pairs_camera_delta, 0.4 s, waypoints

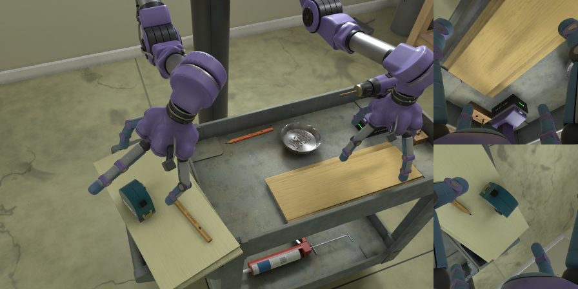R -159 59 784, -47 66 59, -65 -71 27, 153, tips 0 -86 179, 144 0 159, 0 86 179, -144 0 159. L 460 6 980, 1 66 75, -95 25 -21, 195, tips 0 110 179, 110 0 179, 0 -110 179, -110 0 179. Camera 1635, -1 -66 -75

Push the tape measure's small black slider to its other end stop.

R: position x=+2 y=+3 z=+3 rotation rx=+1.0 ry=+0.0 rz=+0.8 grip=+1 thumb thumb_x=+0 thumb_y=+0 thumb_z=+0 index index_x=+3 index_y=+0 index_z=-2 middle middle_x=+0 middle_y=+0 middle_z=+0 ring ring_x=-3 ring_y=+0 ring_z=-2 | L: position x=+0 y=+0 z=+0 rotation rx=-0.1 ry=-0.1 rz=+0.0
